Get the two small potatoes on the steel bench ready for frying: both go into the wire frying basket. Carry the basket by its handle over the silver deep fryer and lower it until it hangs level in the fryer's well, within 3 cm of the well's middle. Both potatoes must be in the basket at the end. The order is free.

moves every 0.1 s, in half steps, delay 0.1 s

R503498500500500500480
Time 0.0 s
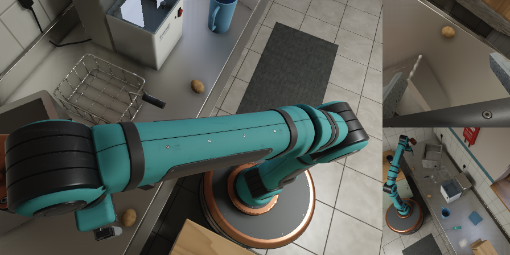C566 R468629267500600500533500406110

R503502500
R504510499500502503500
R508526497500506510500
R514544495499512516500
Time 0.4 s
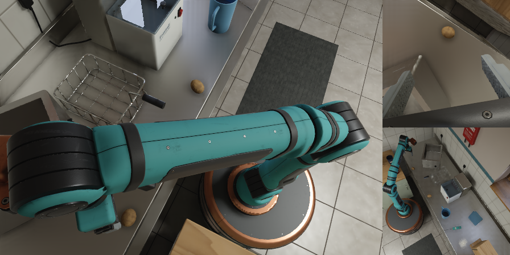C566 R468630267500600500532500405090

R520568493499516523500
R523588491498520528500
R525604490497524534500
R526614489498526538500
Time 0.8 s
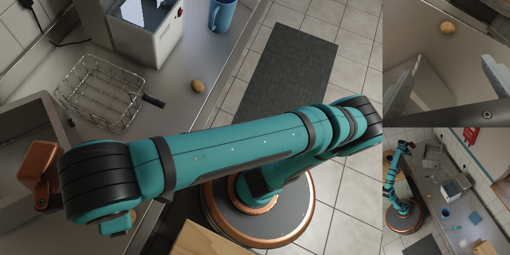C566 R471642265487599500523503403090

R529618489496528540500
R529620489498528541500
R529620489498528541500
R529620489498528541500
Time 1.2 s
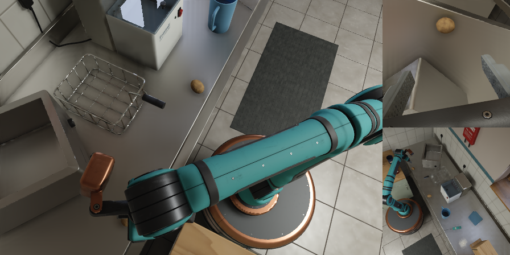C566 R475662264466594503506505400090

R529618489496528540500
R529614489498526538500
R527602490497524534500
R526588491498520528500
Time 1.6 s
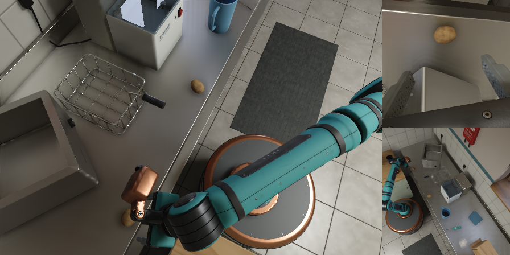C566 R479681262447584509489503401090

R520566493498514521500
R514546495499510516500
R509526499
hold
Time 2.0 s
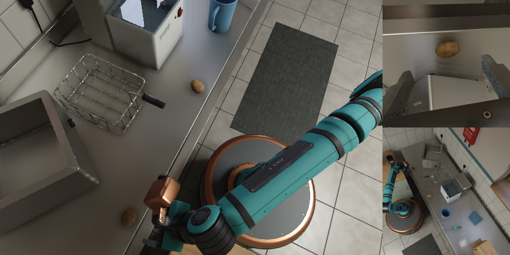C566 R482693261438577513481501402090

hold
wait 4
R503496500
hold
hold
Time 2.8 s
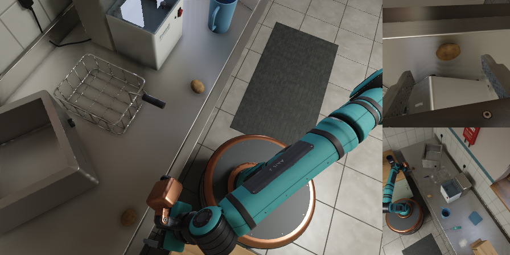C566 R482693261437577513480500402090

hold
R495502504
R486508505498498501500
R470522509498496501500
R455532513500492500500
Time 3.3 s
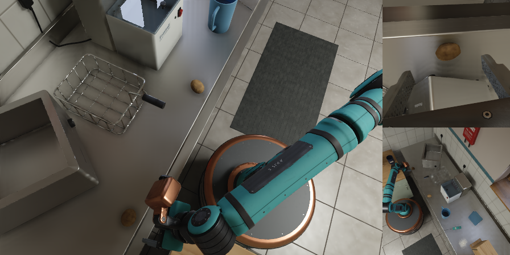C566 R481694261437577512481500402090

R443542516500490500500
R436548517501490502500
R440548516501492502500
R449544512501494502500
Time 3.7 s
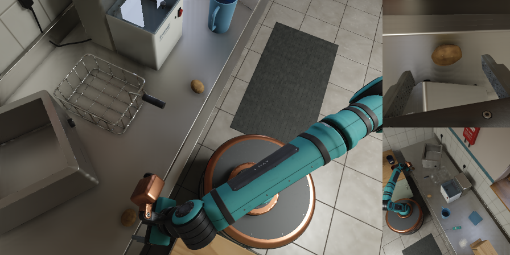C566 R471701263436577509486500401090

R458542510
R464540508498498501500
R470534507
R478526504
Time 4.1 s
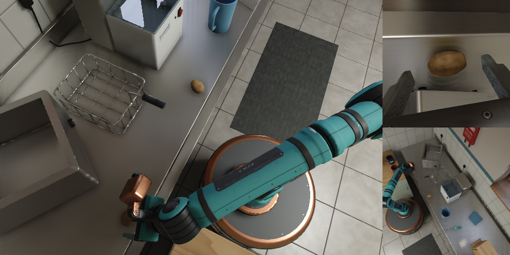C566 R463710265436577508488500401090

R487514502
hold
hold
R501498502500500500492
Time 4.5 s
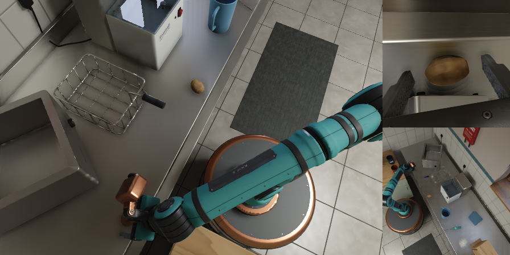C566 R461712265436576507488500401090

hold
R501496502500500500492
hold
R503496500500500500492
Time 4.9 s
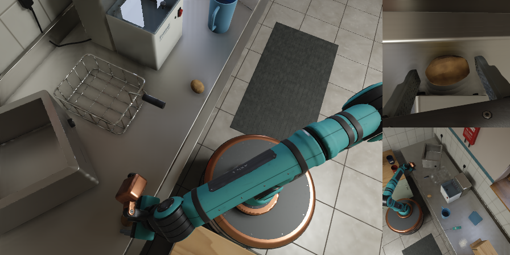C566 R461712265436577507488500401074

R503498500
R503498500500500500492
hold
R500498500500500500492
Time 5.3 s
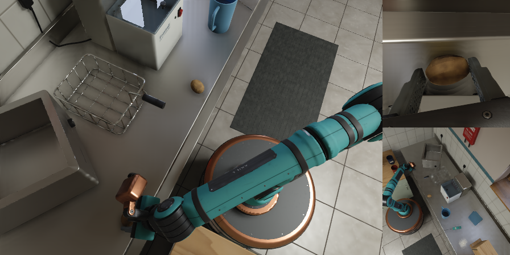C566 R462712265436577508488500401058

hold
R500498500500500500492
R503498500
hold
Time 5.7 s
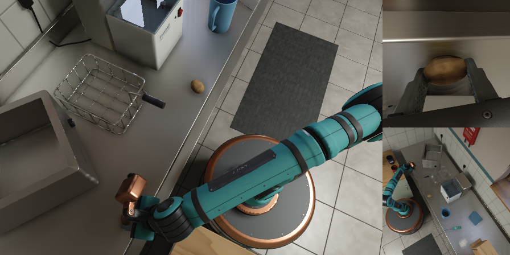C566 R461712265436577508488500401049

hold
R503490500500500500492
R501480502
R501458504
R501440509
R502424523500502500500
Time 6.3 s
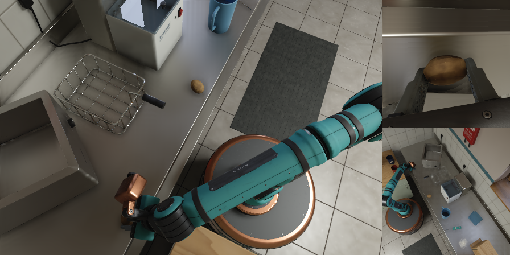C566 R461708265436577508488500401049

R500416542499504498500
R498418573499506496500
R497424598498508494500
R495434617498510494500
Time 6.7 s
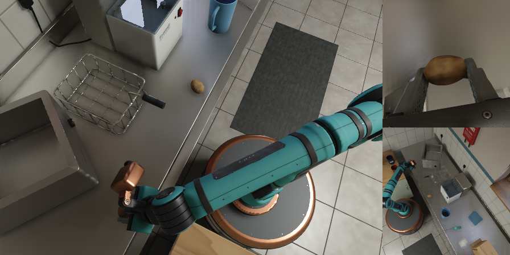C566 R461697271437578508486499401049

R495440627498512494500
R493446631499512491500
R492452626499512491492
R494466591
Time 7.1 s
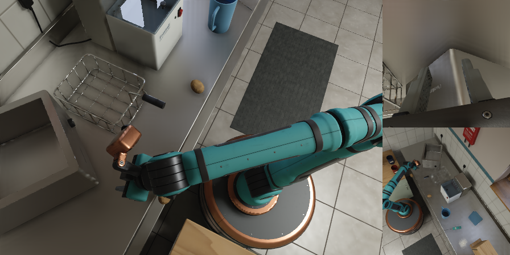C566 R460687291441580510481498402041

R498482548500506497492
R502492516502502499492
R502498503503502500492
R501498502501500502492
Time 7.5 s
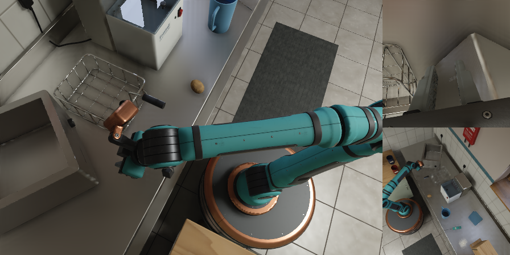C566 R459683302444582511477498403025

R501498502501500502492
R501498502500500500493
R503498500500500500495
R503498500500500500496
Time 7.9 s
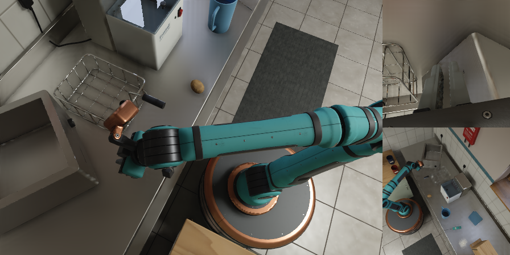C566 R459683302444582512477499403007

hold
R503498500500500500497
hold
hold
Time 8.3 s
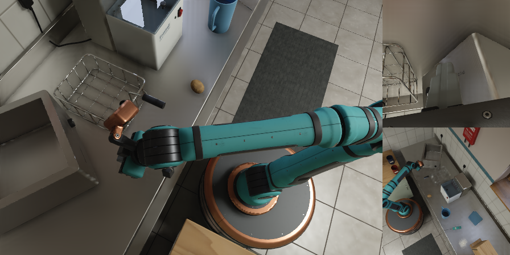C566 R459683302444582512477499403000

hold
R505498494500498500540
R508498484501494502540
R517500466500488503540
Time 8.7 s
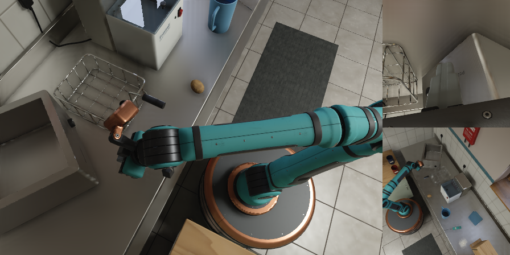C566 R459683302444582512478499402014

R526500447501482504540
R537502424501474504540
R547502407501468504525
R554504390499462506500
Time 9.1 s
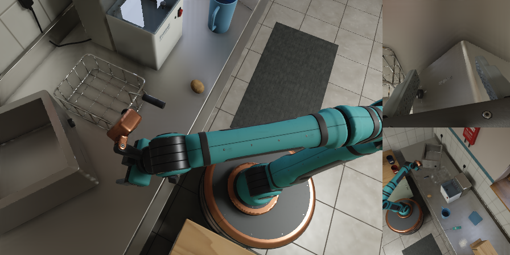C566 R463683292441581506489499401089

R560504381499460508500
R560506381499460508500
R558506385500460507500
R549504401499466506500
